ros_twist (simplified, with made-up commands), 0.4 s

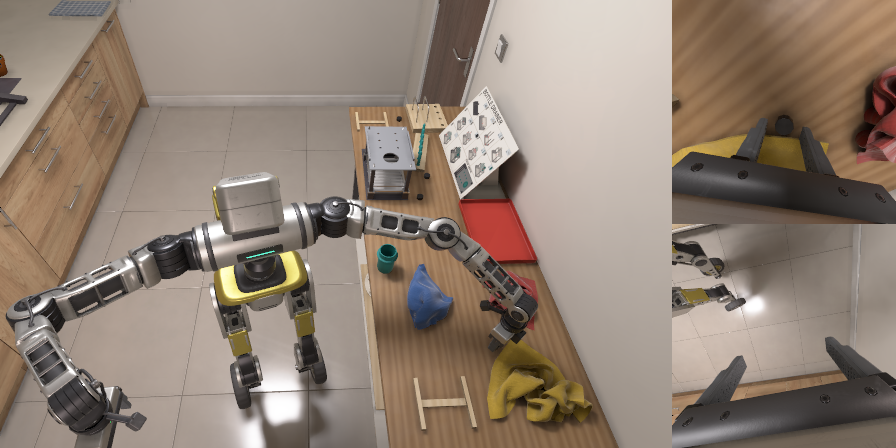R 420 -371 282, 0 0 -100, 97 -23 0, 110. L 412 634 34, -1 0 -100, -37 93 0, 46. Base. Camera 785 -54 1238, -61 23 -76, 32 95 3

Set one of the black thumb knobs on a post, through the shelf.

right_twist: {linear: {x: 0.000, y: 0.000, z: 0.000}, angular: {x: 0.00, y: 0.00, z: 0.00}}
right_gripper: {position: 0.110}
left_twist: {linear: {x: 0.000, y: -0.001, z: -0.039}, angular: {x: 0.00, y: 0.00, z: 0.00}}
left_gripper: {position: 0.046}
cmd_vel: {linear: {x: 0.000, y: 0.000}, angular: {z: 0.000}}
